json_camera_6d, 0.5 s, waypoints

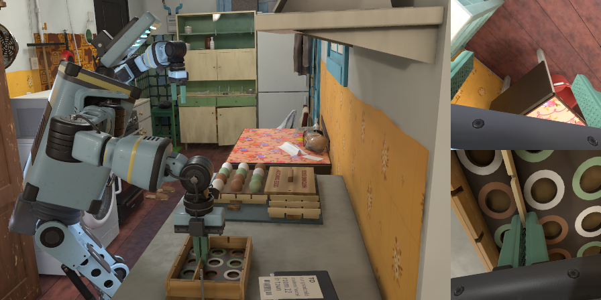R -55 255 1001, 4 97 25, 99 0 -14, 3. L -200 -221 1834, 4 97 25, -42 -22 88, 110. Base. Camera 540, -3 -97 -25
{"right": {"position": [-0.055, 0.255, 1.001], "rotation": [0.133, -0.253, 0.958, 0.990, -0.001, -0.138], "gripper": 0.003}, "left": {"position": [-0.200, -0.221, 1.834], "rotation": [-0.907, 0.137, -0.397, -0.419, -0.216, 0.882], "gripper": 0.110}, "base": [0.000, 0.000, 0.000]}

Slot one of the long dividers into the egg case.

{"right": {"position": [-0.055, 0.255, 1.001], "rotation": [0.133, -0.243, 0.961, 0.991, 0.002, -0.137], "gripper": 0.023}, "left": {"position": [-0.201, -0.221, 1.832], "rotation": [-0.907, 0.137, -0.398, -0.419, -0.216, 0.882], "gripper": 0.110}, "base": [0.000, 0.000, 0.000]}
